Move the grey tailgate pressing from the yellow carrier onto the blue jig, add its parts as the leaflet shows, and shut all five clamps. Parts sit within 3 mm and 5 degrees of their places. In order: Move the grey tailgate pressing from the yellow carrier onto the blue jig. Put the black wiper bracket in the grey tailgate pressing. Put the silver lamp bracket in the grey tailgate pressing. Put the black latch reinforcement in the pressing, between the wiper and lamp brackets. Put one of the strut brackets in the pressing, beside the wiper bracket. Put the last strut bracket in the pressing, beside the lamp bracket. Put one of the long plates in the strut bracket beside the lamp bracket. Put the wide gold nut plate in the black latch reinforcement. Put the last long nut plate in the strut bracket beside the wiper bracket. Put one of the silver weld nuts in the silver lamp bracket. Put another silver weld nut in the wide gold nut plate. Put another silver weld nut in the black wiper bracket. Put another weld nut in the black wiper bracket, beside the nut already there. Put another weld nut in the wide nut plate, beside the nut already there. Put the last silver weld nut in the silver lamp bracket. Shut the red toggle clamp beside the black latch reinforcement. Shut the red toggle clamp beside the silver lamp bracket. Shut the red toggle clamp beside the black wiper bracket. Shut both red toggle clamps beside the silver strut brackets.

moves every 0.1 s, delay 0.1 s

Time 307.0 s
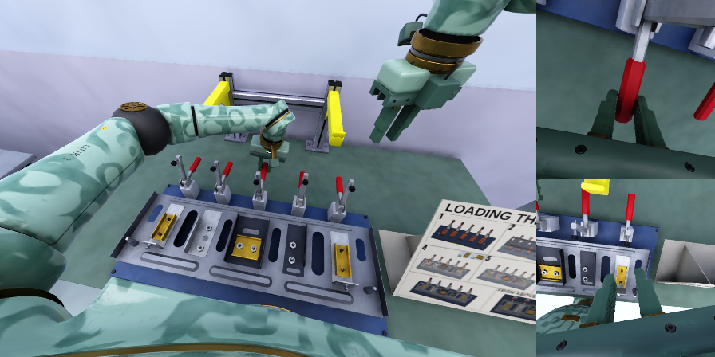C552 R555558322499600500599501517024e609506275 L495619358484598509402483513022e441551323 E510552

L497470478504491497500
L496473474503491496500
L496478470503492495500
L495482466502493493500
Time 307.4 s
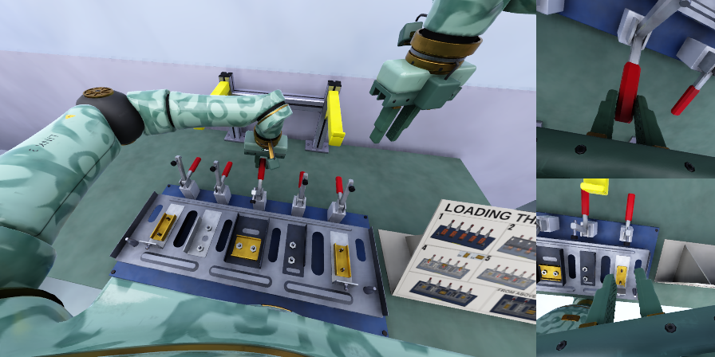C552 R555558322499600500599501517024e609506275 L493607350489598519401488503022e431545323 E510552

L494488463502495491500e475507495
L494494463501495492500
L494500467501495494500
L496504472500496493500
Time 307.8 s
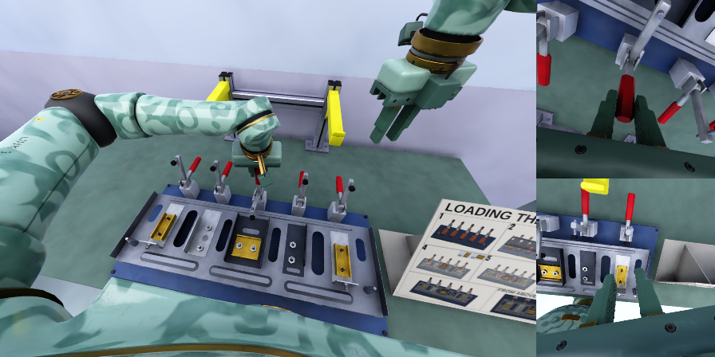C552 R555557322499600500599501517024e609506275 L491601335500596526400500500022e419546321 E510552

L497506479499498494500
L498506486498499496500
hold
hold
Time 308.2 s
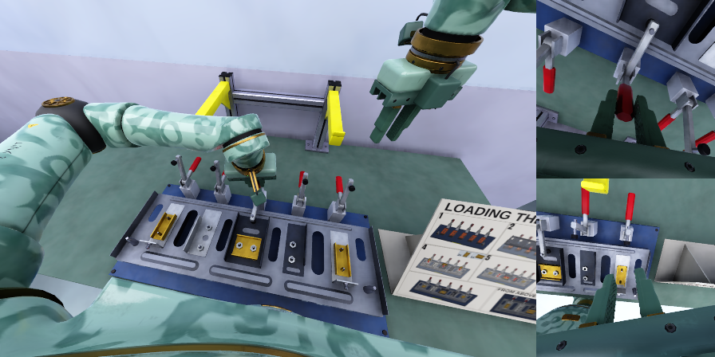C552 R555557322499600500599501517024e609506276 L490602329505596528400505500022e416548320 E510552

hold
hold
L499503498498498499514
hold
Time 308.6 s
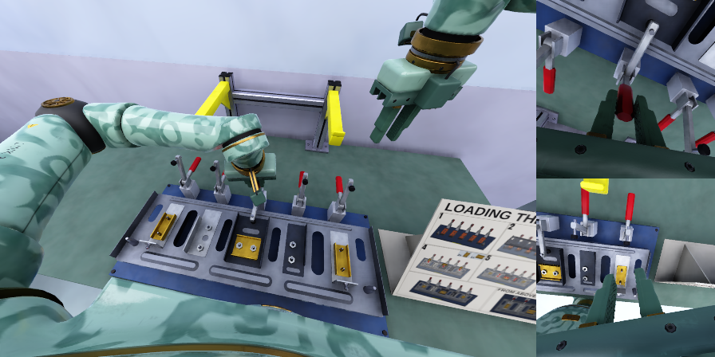C552 R555557322499600500599501517024e609506276 L490602329505596528400505500027e416548320 E510552

hold
hold
L500496499
L500489497500501500500
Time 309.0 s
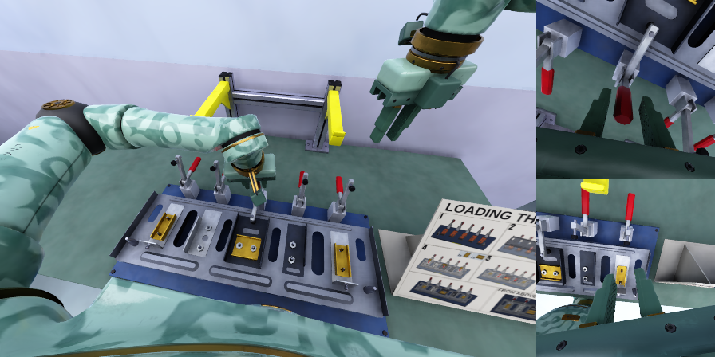C552 R555557322499600500599501517024e609506275 L490603329505596527400506498036e416548320 E510552

L499481495
L498474493
L495473499500500502500
L488478512498501505500
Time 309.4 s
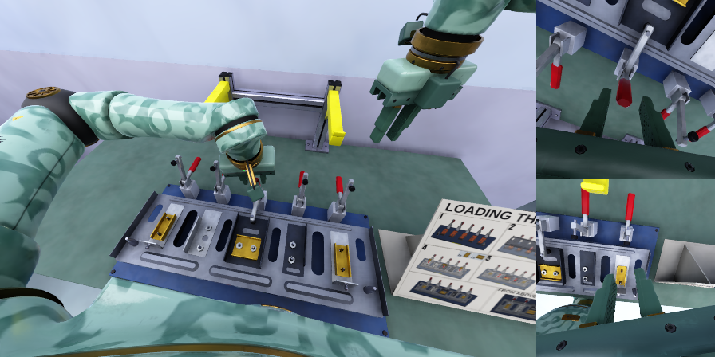C552 R555557322499600500599501517024e609506275 L490594327505596527400506499036e416544320 E510552

L482489526496502509510e495486499
L478501536495503511500e497491499
L476509541495504513500e503492501
L476514540495504514500
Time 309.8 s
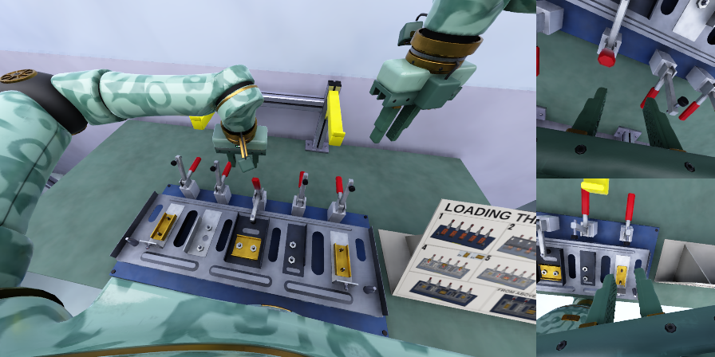C552 R555558322499600500599501517024e609506275 L481591339493598521400492503046e414537320 E510552

L478520538494504514500
L479526535494504514500
L480532531495504514500e524501506
L482537527495503512500
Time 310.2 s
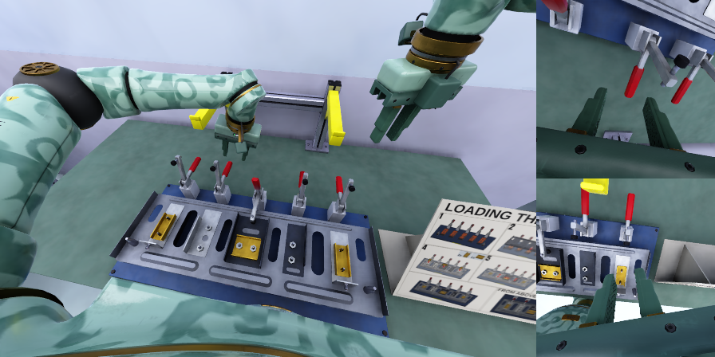C552 R555557322499600500599501517024e609506275 L471601356473596512405472511046e420536321 E510552

L486535522496502510500
L491530515497502507500
L495520508499502504500
L498509502
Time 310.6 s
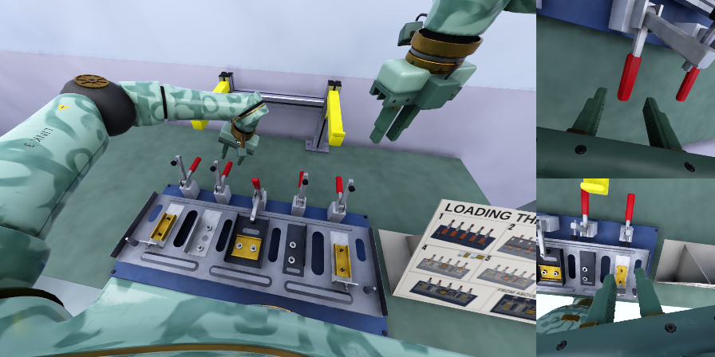C552 R555558322499600500599501517024e609506275 L466615364461592507410460516046e430540323 E510552

L500502500
hold
L500500500
L497505500
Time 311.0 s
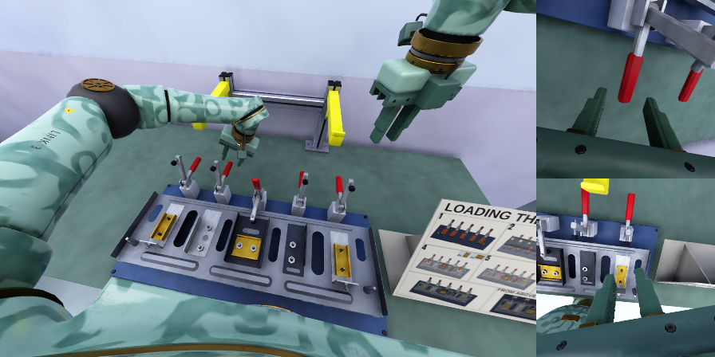C552 R555558322499600500599501517024e609506275 L465616365460591507410460516046e431542323 E510552

L493513501
L491518501
L491518501
L493514501
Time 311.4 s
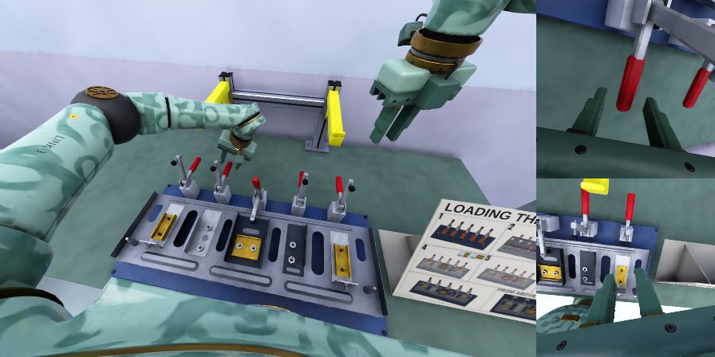C552 R555558322499600500599501517024e609506275 L463622365460591507410460516046e430545323 E510552

L496508501
L498503500
hold
L500500499
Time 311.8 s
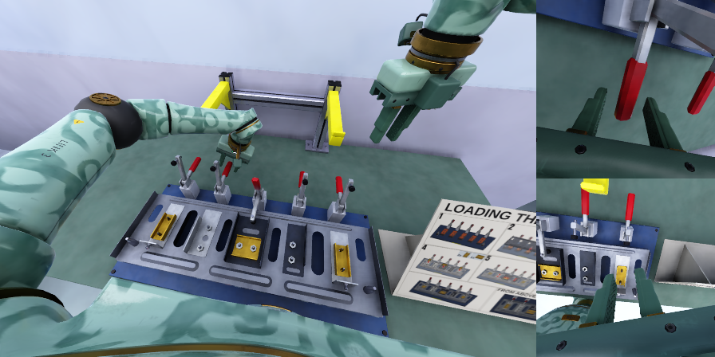C552 R555558322499600500599501517024e609506275 L461626366460591507410459516046e429547323 E510552

L500500499500500500460
L500499499500500500460
L500499499500500500460
L500499500500500500490
L500499500500499501490
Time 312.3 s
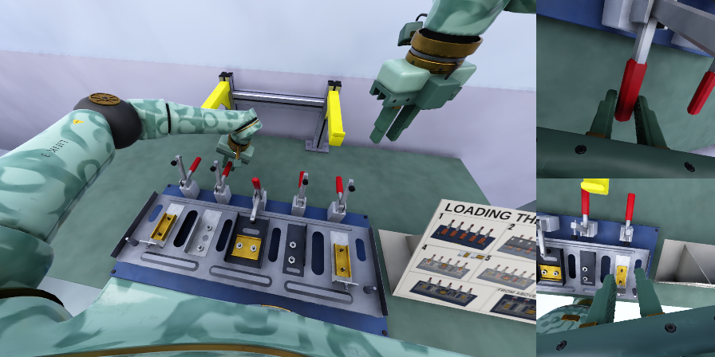C552 R555558322499600500599501517024e609506275 L461626365460592507410460517023e429547323 E510552

L500495500501497500490
L500490499503495500500
L500482497504492500500
L499476495505489499500
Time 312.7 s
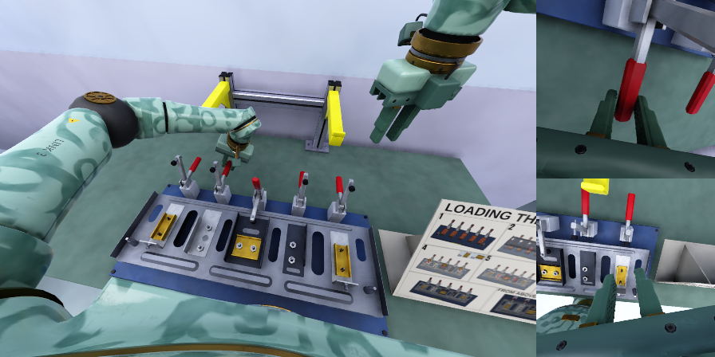C552 R555558322499600500599501517024e609506275 L461623365462592509409461514024e427545322 E510552

L499471490506486496500
L498469485506485494500
L496470479506485492500
L496474475506486490500
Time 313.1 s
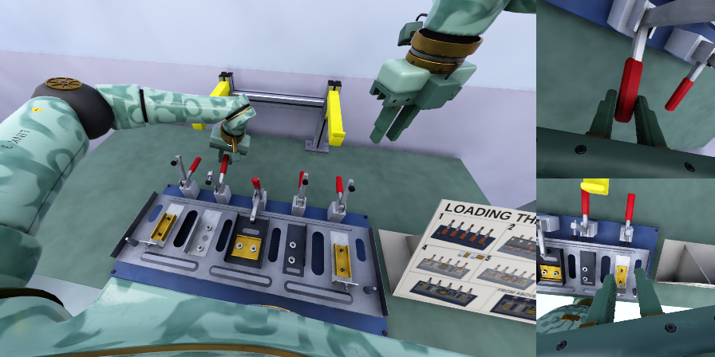C552 R555558322499600500599501517024e609506275 L461613362467594512406467498023e419540321 E510552

L495479472505487488500
L494484469504489486500
L494490467504491485500
L494495467504493484500
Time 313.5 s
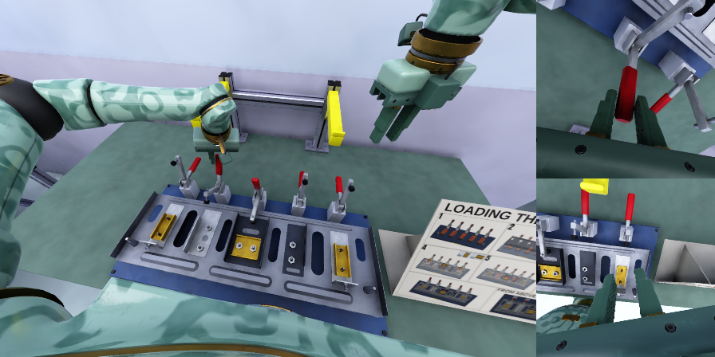C552 R555558322499600500599501517024e609506275 L459603350482597519403485483024e403537315 E510552

L494501470503496485500
L494505474502497487500
L495506482500498490500
L496506490499498493500
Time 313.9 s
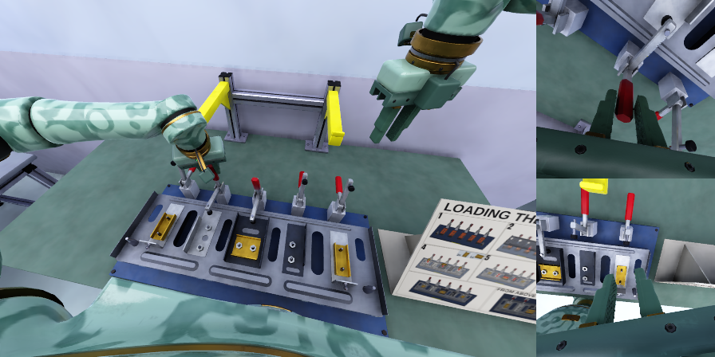C552 R555558322499600500599501517024e609506276 L458601338500596527402506480024e388541305 E510552

L496505497499498495500
hold
L497504502
hold
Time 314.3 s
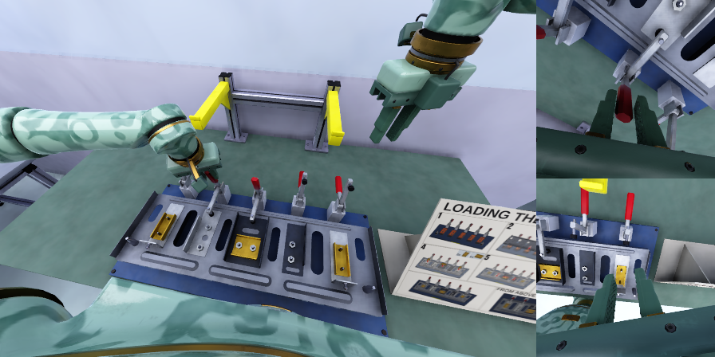C552 R555558322499600500599501517024e609506276 L457602335505596528403510480024e385542303 E510552

R497500502500500499522 L497504502498498497512
R491505508501501498500
R483512515501502497500 L498502501
R479520520502504495500 L500493498500500499500
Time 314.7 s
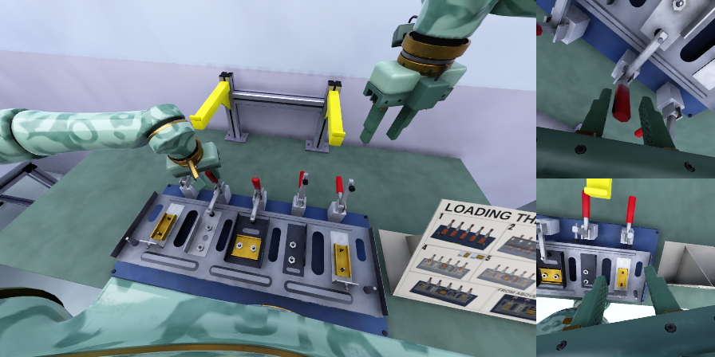C552 R553559325501600501599499516046e608506277 L457603335506596526403512479036e385542301 E510552

R478527523503505493500 L501484495501501501500
R478533523504505492500 L500477493
R479535521504506492500 L499474492
R481537520505506491500 L499483495
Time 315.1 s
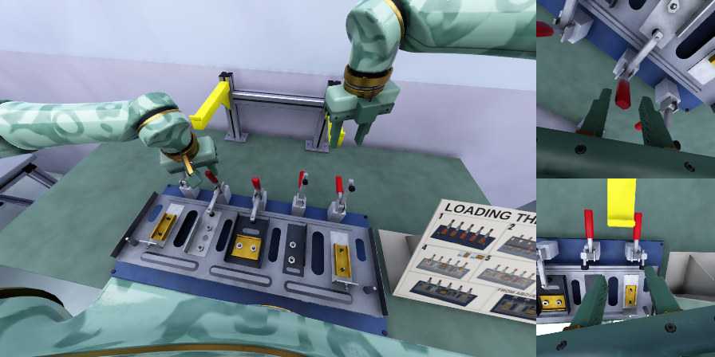C552 R543572334512599503599488508046e595510288 L457595333506596527403511479036e384540301 E510552

R483539518505506491500 L500494498
R484540518506506491500
R485540517506506491500
R485540515506506491500
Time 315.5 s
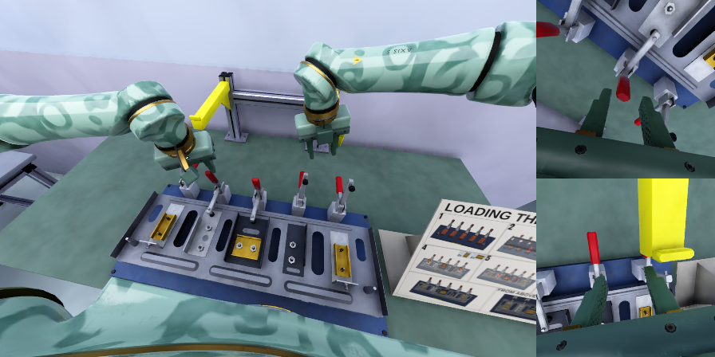C552 R535592343528596508596472496046e576520299 L457592332505596527403511479036e384538301 E510552

R486541515506505492500
R487542514506505493500
R488540513505504493500
R490533511504503495500
